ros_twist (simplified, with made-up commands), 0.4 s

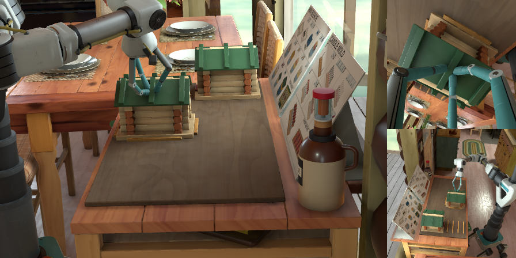R 377 -318 143, 26 43 -86, -89 46 -4, 9, tips 0 -15 199, 7 6 197, -6 6 197. Base. Camera -116 -1828 620, 35 87 -35, 92 -39 -4

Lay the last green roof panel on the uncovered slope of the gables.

twist: {linear: {x: 0.002, y: -0.001, z: 0.003}, angular: {x: 0.00, y: 0.00, z: 0.00}}
gripper: {position: 0.014}
thumb: {thumb_x: 0.000, thumb_y: -0.042, thumb_z: 0.011}
index: {index_x: 0.031, index_y: 0.024, index_z: 0.012}
middle: {middle_x: -0.029, middle_y: 0.027, middle_z: 0.012}
cmd_vel: {linear: {x: 0.000, y: 0.000}, angular: {z: 0.000}}
